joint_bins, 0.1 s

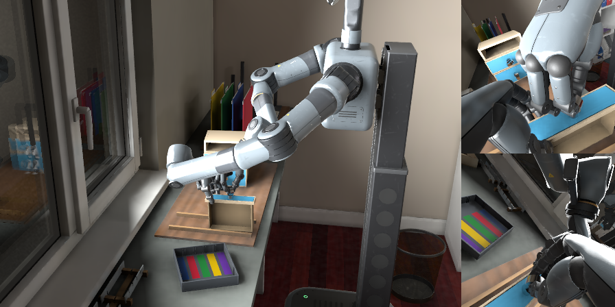R joints 73 5 -95 95 28 -71 93, 407 248 164, 1 1 -100, 89 46 1, 2, tips 17 39 122, 24 56 124, 6 59 123, -14 43 56. L joints 39 61 -59 68 -61 79 96, 466 246 130, -34 0 -94, 1 100 -1, 35, tips 17 -21 123, 26 -72 124, 6 -72 124, -14 -43 57. Torso joints 721. Base. Camera 99 1905 967, 17 -91 -37, -98 -18 1

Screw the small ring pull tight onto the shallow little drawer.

128 128 128 128 128 128 128 0 128 128 128 128 128 128 128 128 128 128 128 128 128 128 128 128 128 128 128 54 128 128 128 128 128 128 128 128 128 128 128 128 128 128 128 128
